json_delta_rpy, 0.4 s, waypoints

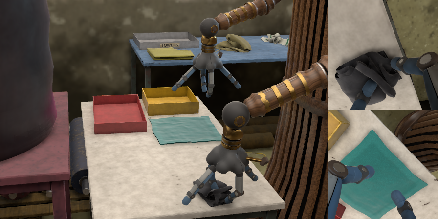R 246 -328 162, 0 0 -100, 2 100 0, 49, tips 0 -35 179, 146 0 157, 0 34 178, -146 0 157. L 373 318 35, 5 -12 -99, -38 91 -13, 43, tips 0 32 179, 142 0 161, 0 -31 179, -146 0 157. Base. Camera 815 1563 808, -18 -92 -35, -98 19 1

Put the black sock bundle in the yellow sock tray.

{"right": {"position": {"x": -0.1, "y": 0.2, "z": 0.1}, "thumb": {"thumb_x": 0.0, "thumb_y": -0.3, "thumb_z": -0.1}, "index": {"index_x": 1.0, "index_y": 0.0, "index_z": -0.5}, "middle": {"middle_x": 0.0, "middle_y": 0.4, "middle_z": 0.1}, "ring": {"ring_x": -0.2, "ring_y": 0.0, "ring_z": 0.3}}, "left": {"position": {"x": -14.5, "y": 34.2, "z": 80.3}, "rotation": {"roll": 6.1, "pitch": 2.7, "yaw": 3.0}, "grip": 0.29, "thumb": {"thumb_x": 0.0, "thumb_y": 6.0, "thumb_z": 0.0}, "index": {"index_x": 4.1, "index_y": 0.0, "index_z": -3.6}, "middle": {"middle_x": 0.0, "middle_y": -7.9, "middle_z": -0.1}, "ring": {"ring_x": -0.3, "ring_y": 0.0, "ring_z": -0.3}}}
